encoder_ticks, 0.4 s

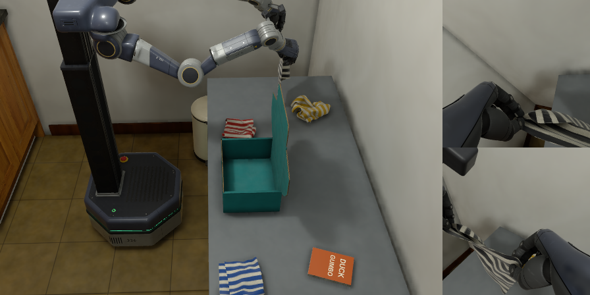R joints 9 73 -23 42 51 -75 7, 716 -81 1079, -11 48 -87, 98 22 0, 0, tips 16 44 122, 21 56 125, 4 54 124, -13 52 122, -28 54 109. L joints 0 94 -86 37 48 -88 80, 716 118 1080, 6 5 -100, -70 -71 -8, 0, tips 16 -42 124, 22 -55 126, 4 -53 125, -12 -48 122, -28 -50 110. Torso joints 611. Base. Camera 448 -1612 2044, 1 72 -69, 100 -2 0
2145,2881,1791,2521,2624,1200,2122,0,16,44,122,21,56,125,4,54,124,-13,52,122,-28,54,109,2050,3116,1072,2465,2591,1045,2962,0,16,-42,124,22,-55,126,4,-53,125,-12,-48,122,-28,-50,110,611,0,0,2048

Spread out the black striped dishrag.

2145,2878,1818,2481,2654,1221,2095,0,17,51,119,21,49,122,4,53,123,-13,52,122,-28,54,109,1950,3112,1066,2284,2572,1033,2988,0,17,-53,119,20,-45,122,4,-50,123,-12,-48,122,-28,-50,110,611,0,0,2048
